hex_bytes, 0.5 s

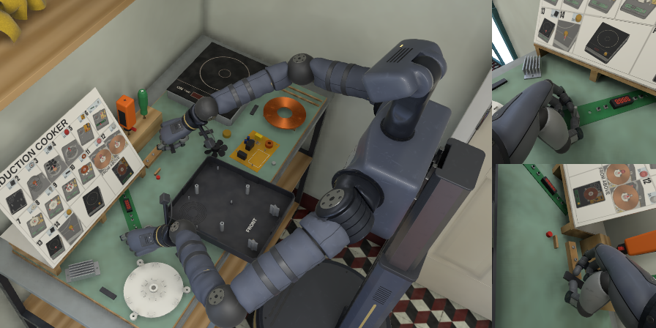R -130 1381 1122, -9 97 24, -94 0 -35, 3, tips 18 34 106, 18 59 108, 7 45 64, -10 43 57, -22 42 51. L -210 1417 819, -22 80 55, 92 -1 39, 3, tips 17 -33 107, 18 -58 108, 6 -45 62, -10 -43 56, -22 -42 51. Base. Camera 2253, 7 79 61, 100 -8 0

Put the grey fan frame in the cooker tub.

4D45D39848E180EB8EFE68008008008008008008007F381B8017ED82180B7ED809800800800800800800FFF800800800800800800800800800800800800800800800800800800
